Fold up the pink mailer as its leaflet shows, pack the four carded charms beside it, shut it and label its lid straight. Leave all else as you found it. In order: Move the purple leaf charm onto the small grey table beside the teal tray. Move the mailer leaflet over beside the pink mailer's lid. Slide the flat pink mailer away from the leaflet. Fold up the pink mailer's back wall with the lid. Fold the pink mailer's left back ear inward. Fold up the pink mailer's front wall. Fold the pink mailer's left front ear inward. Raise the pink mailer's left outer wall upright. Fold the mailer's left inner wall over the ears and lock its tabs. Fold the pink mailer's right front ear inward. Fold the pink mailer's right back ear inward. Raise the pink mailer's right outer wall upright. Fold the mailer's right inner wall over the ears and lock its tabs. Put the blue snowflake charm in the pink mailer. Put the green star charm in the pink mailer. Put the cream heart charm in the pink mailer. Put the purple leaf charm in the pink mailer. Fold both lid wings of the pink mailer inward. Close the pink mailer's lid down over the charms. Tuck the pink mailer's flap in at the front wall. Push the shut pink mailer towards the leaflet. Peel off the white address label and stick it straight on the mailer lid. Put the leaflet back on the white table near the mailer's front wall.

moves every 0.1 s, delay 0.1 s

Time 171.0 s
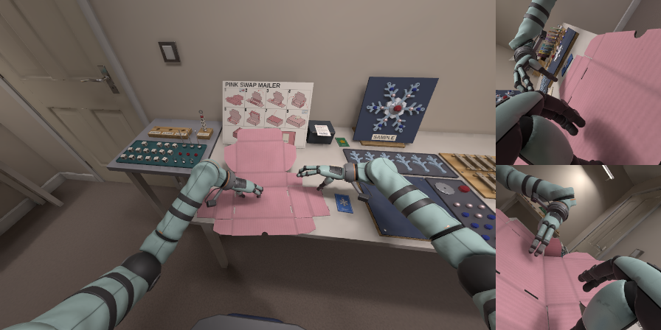C545 R554620347450585518420447528080t512490603i517588605m503585606e608590264 L500629339519595524402518505042t512488604i518432605m504433606e432615275

R500500501502498499500t500505501i500494501m500492500
R500503503506493496500t500511501i500489501m500488500
R500504504509490494500t500516501i500487500m500488500 Lt506504501
R501504505510490494500t500513501i500489500m500488500
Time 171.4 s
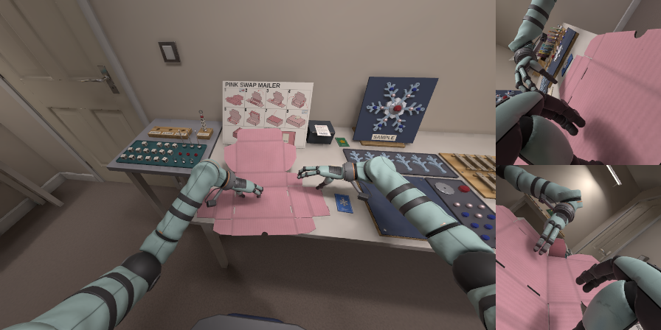C545 R554621348452585519416448519071t513497604i518580606m503580605e606590266 L500629339519595524402518505043t512488604i518432605m504433606e432615275

R501505505510490494500t500510500i500492500m500495500
R501505504510489493500i500495500m500495500 Lt506504500
R501505504510489493500t500504500m500499500
R500505504510490494500t501514498i500491499m500495499
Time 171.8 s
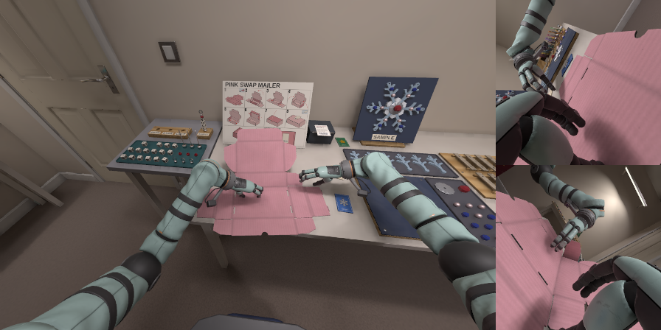C545 R555623350456586525411455497050t513508605i518570605m503572605e602590270 L500629339519595524402518505043t513488605i518432605m504433606e432615275

R501505504509491494500t500502500i500498500m500499500 L499505500
R501506503508491495500t500498500i500501500m500499500 Lt506504501
R500507502506494496500
R499507501 Lt506505501
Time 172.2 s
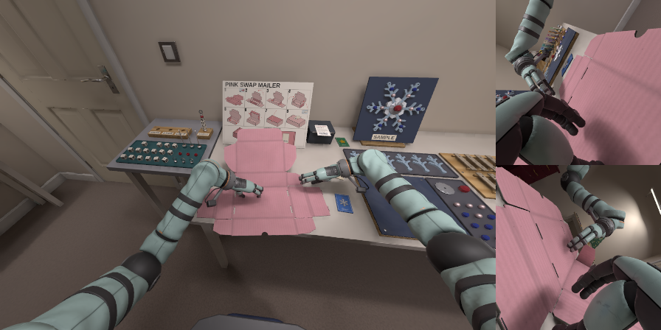C545 R556626352459586531409464479044t513512604i518568605m503570605e598588274 L500629339519595524402518505043t513488604i518432605m504433606e432615275

R499507500
R500508500
R500506498e499499502
R499505495 L499505500499500498500
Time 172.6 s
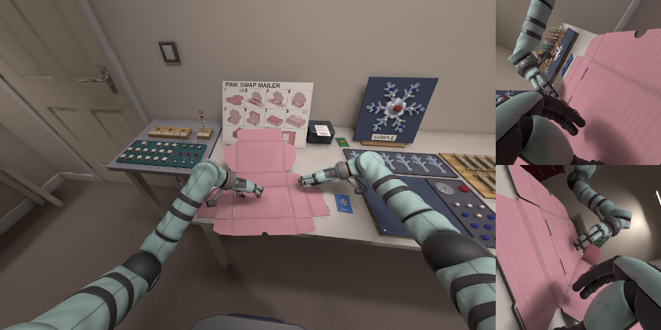C545 R556629352460586532409465478046t511511604i518569605m503570605e597589275 L500629340519595525402518505043t512488605i518432605m504433606e432615275

R499504494 Lt506505500
R499503493499501500500t505497500
R499502492499502501500t508497501
R500502491499503501500t510497501
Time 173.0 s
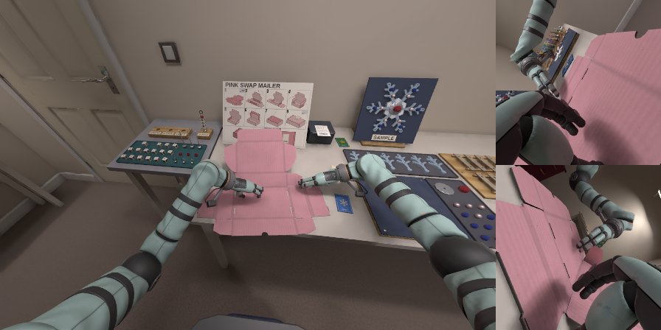C545 R556630350461586532408466479046t506511604i518569605m503570605e600590272 L500629339520595524402519505043t513488604i518432605m504433606e433615275

R501502491499504501500t511497501
R501502490499505500500t512497501
R501502489499505500500t513496501
R500502489499504501500t513495501 Lt506505501
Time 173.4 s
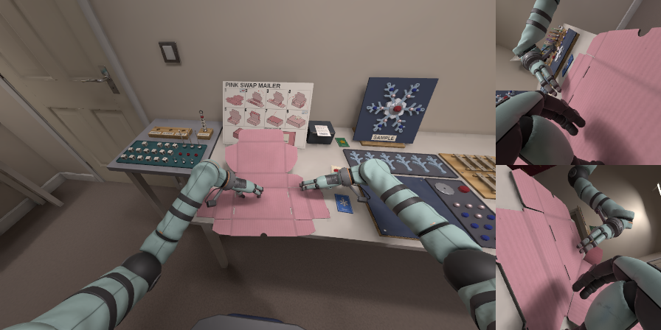C545 R556630346463586535407466484046t508511604i518569605m503570605e604592267 L500629339520595524402519505043t513489604i518432605m504433606e433615275

R500503491499504501500t514495500 Lt505505501
R500503492499504501500t514495500
R500501495t514495500
R501498500t514494500
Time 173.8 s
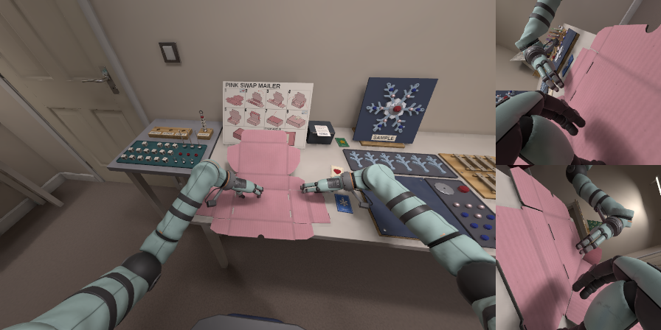C545 R556629343464586537407466489046t511511604i518569605m503570605e607593262 L500629340519595524402519505044t514489605i518432605m504433606e433615275

R500492501t513494500
R500484497 Lt503505500
R499483495t505496500
R499491497t498500500 Lt501505500
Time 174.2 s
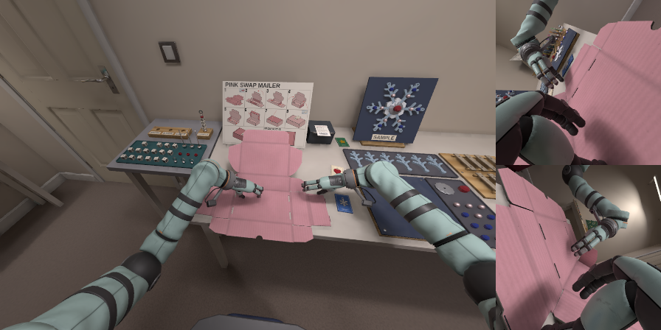C545 R556625342464586537407466489051t523506604i518569605m503570605e609592262 L500629339519595524402519505044t515489605i518432605m504433606e432615275

Rt491503500
Rt490504500 Lt501504501
Rt492503500
hold
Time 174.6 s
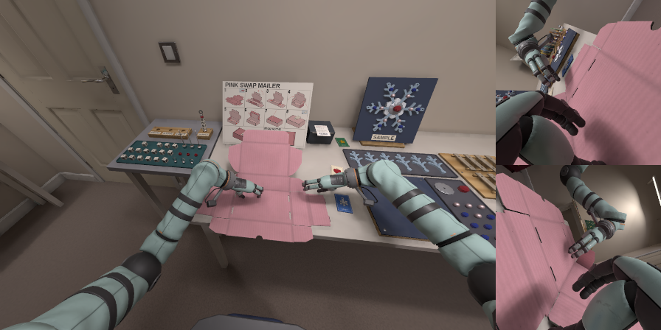C545 R556624342464586536407465489049t514508604i518569605m503570605e610591261 L500629339519595524402519504044t514489605i518432605m504433606e432615275

Lt500504501
R499498500
Lt500504500
R499499501
Lt499504500
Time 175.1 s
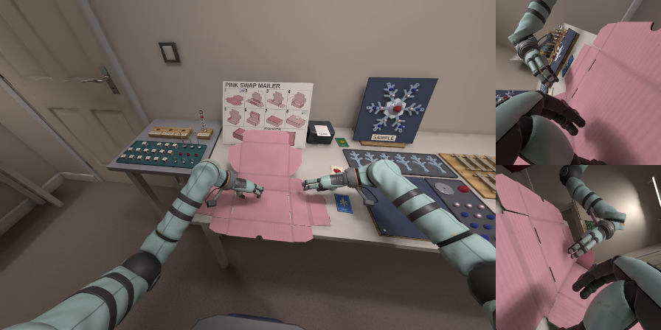C545 R556624342464586536407465489048t513509604i518569605m503570605e610591261 L500629339519595524402519504044t514489605i518432605m504433606e432615275

hold
R496499499499501499500 L498505500499501499500
R482499496497503494500 L494498498496504503500
R466499493494506488500 L487491496492508507500t499504500
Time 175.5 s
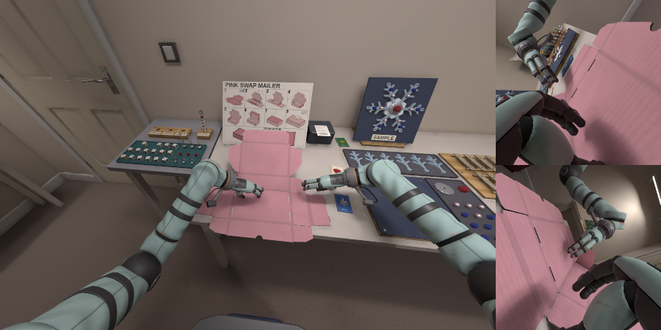C545 R556624342464586536407466490048t513509604i518569605m503570605e610591261 L500629339519595523402518505043t513489605i518432605m504433606e432615275

R458497491493508486500 L480485496491507508500t500501500
R457496490494508486500e495481520 L475484497492504509500t500498500
R458496489494507486500 L474486500492502509500t500497500
R461498490494507487500 L476489504493500507500
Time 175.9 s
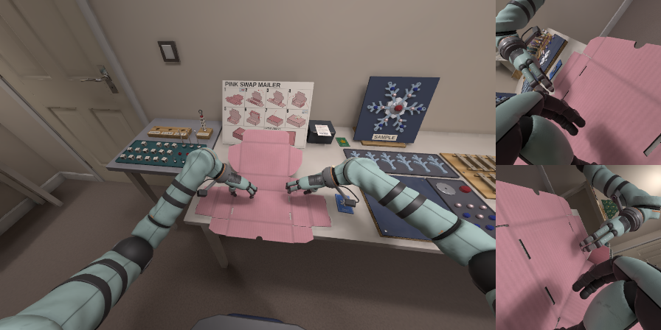C545 R540624338486594530401484502048t513509604i518569605m503570605e609584266 L492625337508599511401507512046t513492605i518432605m504433606e426608282

R467504494496506491500 L485494511496499504500
R474508497497504495500 L494498516498500502500
R481511499 L500499518
R488512500 L502499516
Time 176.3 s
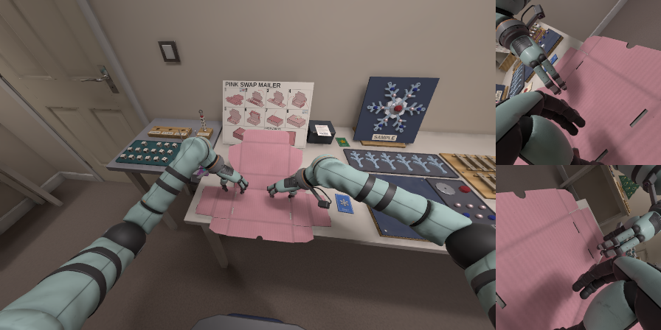C545 R526625335502597525401499511048t513509604i518569605m503570605e602581275 L485623341501600503401501512044t513490605i518432605m504433606e424601288

R494512499500500500500 L502498509
R498511498
R499510498 L500498499
R501512499
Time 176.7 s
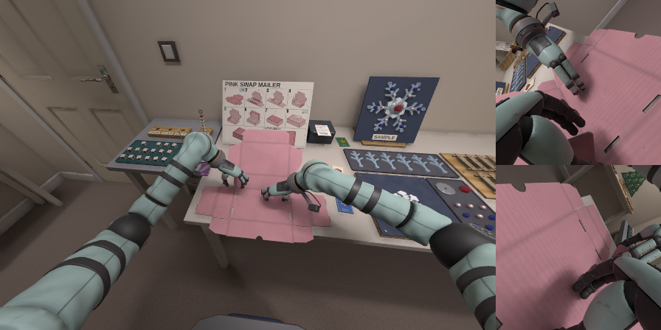C545 R522630336502597524401499512048t513509604i517569605m503570605e599584276 L485622346501600503401500512044t513489605i518432605m504433606e426598290

R501512500
R502512500t501501500 L500501501
Ri502503501
Rt502502500
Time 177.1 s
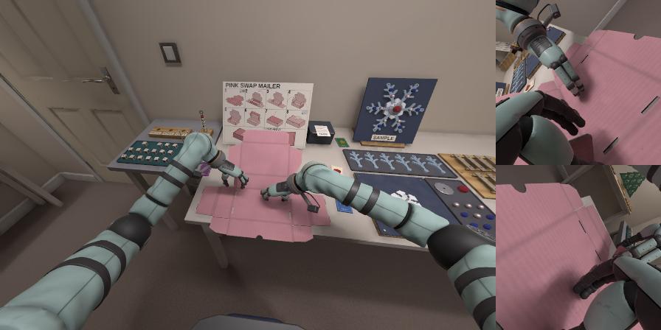C545 R522631337502597525401499512048t511508604i516568605m503570605e599585277 L485623347501600504401500512044t513489605i518432605m504433606e427599292

Ri503503501
Ri503504501
Rt502502501 L499499501
Rt502502501i504504502
L499499501
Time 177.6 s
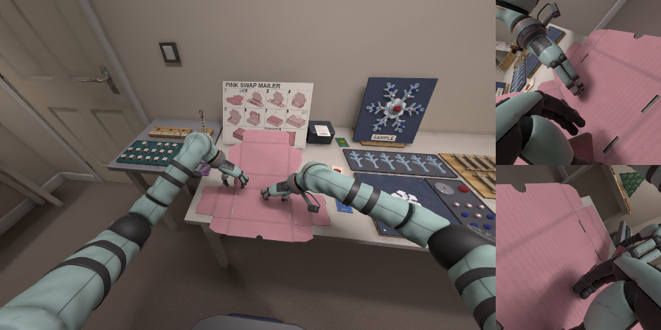C545 R522631337502597525401499512048t512509604i516568605m503570605e599585277 L485623347501600503401500512044t513489605i518432605m504433606e427599292

Le503502500
Rt502503500i504505501
hold
Ri505506500 Lt500495500i500505500m500505500
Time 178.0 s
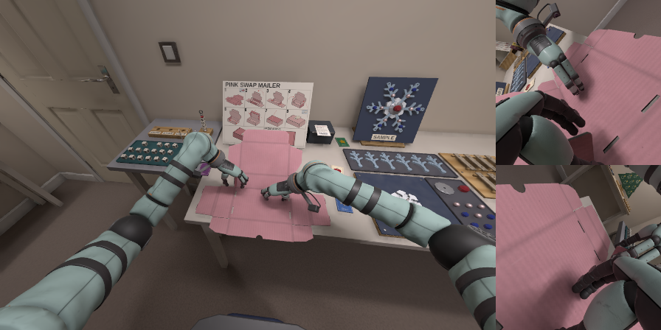C545 R522630337501597525401498512047t512509605i517568606m503570605e599585277 L485622347501600503401500512044t513489605i518432605m504433606e427599291

hold
Rt502502500 Li500505500m500505500
Lt500495500i500505500m500506500
Lt500495500i500505500m500506500
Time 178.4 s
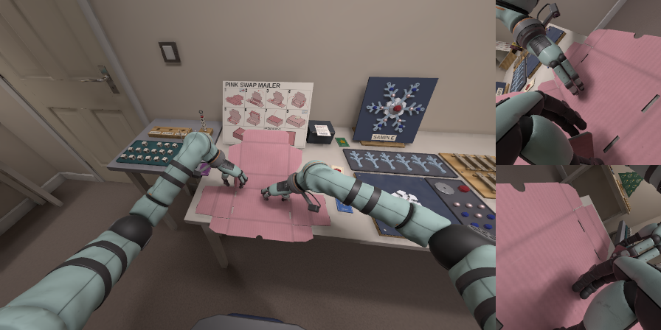C545 R522630337501597525401498512047t513509604i518569605m503570605e599585277 L485622347501600503401500512035t513485605i518437605m504438606e427599291

Lt500495500i500505500m500506500
Lt500495500i500505500m500506500
Ri505506500 Lt500494500i500505500m500506500
Lt500494500i500505500m500506500
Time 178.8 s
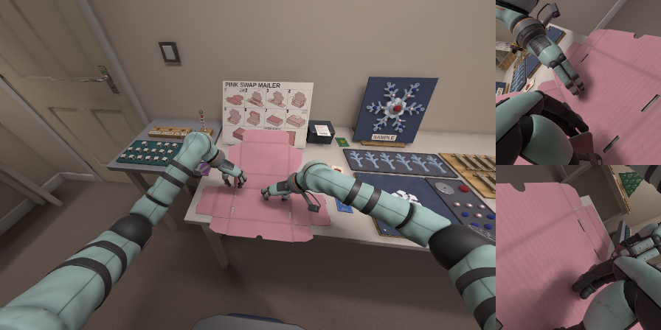C545 R522630337501597525401498512047t513509604i518569605m503570605e599585277 L485622347501600503401500512023t513480605i518443605m504445606e427599291

Lt500494500i500505500m500506500
Ri504506501 Lt500494500i500505500m500506500
Lt500494500i500505500m500506500
Lt500494500i500506500m500506500
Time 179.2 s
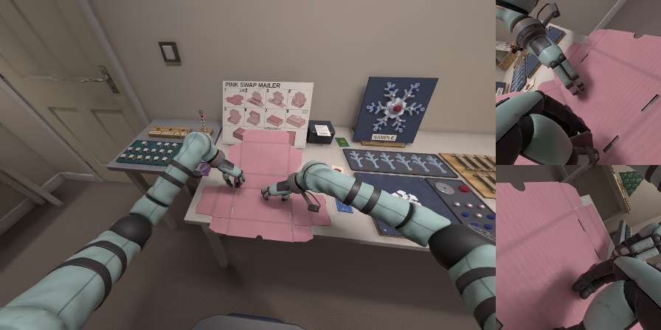C545 R522631337502597525401498512047t513509604i518569605m503570605e599585277 L485622347501600503401500512010t513473605i518449606m504452606e427599291

Rt501502501 Lt500494500i500506500m500505500
Lt500494500i500506500
Lt500496499i499503500m500502499
Lt500492497i499504498m500504498
